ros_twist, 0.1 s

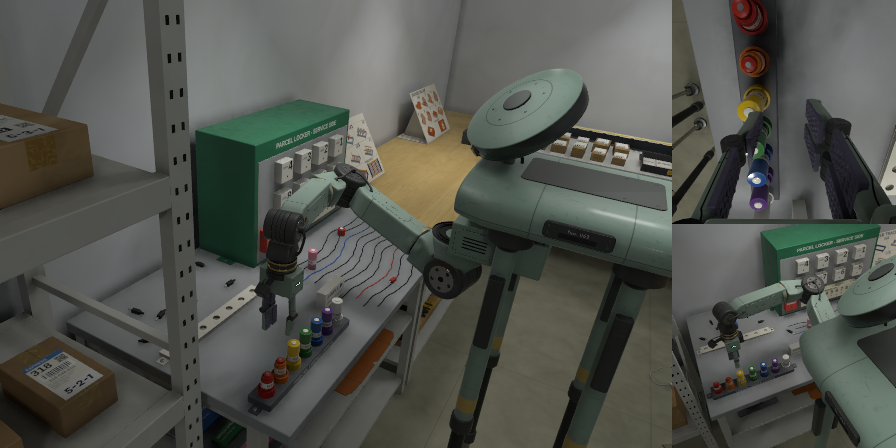R 521 315 124, 0 0 -100, 100 -1 0, 42. Base. Camera -9 1142 857, 40 -81 -43, -88 -48 8

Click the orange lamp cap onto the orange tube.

twist: {linear: {x: 0.242, y: 0.000, z: -0.012}, angular: {x: 0.00, y: 0.00, z: 0.00}}
gripper: {position: 0.045}
cmd_vel: {linear: {x: 0.000, y: 0.000}, angular: {z: 0.00}}
